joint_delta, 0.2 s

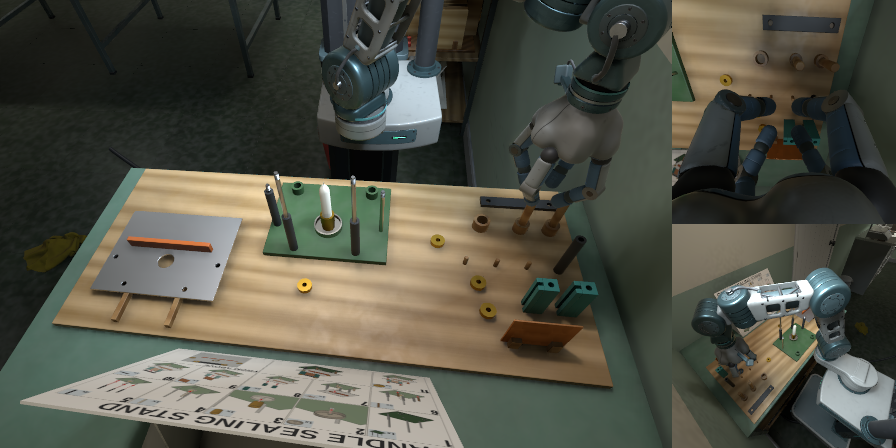R joints -1 -47 16 87 -1 78 5, 484 297 1037, -1 -1 -100, 72 69 -1, 34, tips 0 -27 157, 26 0 157, 0 27 158, -26 0 157. Torso joints 572. Base. Camera 927 31 1500, -61 -9 -78, -7 100 -6

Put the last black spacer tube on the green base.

R438560592380512523503500t500500500i499500500m500500500r500500500 B500500500
